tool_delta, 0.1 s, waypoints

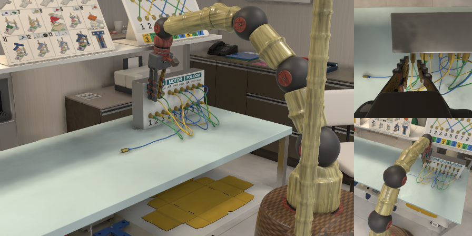R -85 494 1858, -14 98 12, 67 0 74, 23. Base. Camera 1467, 0 30 95, 100 0 0

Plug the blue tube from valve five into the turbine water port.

R490499492501500500500 B500499500
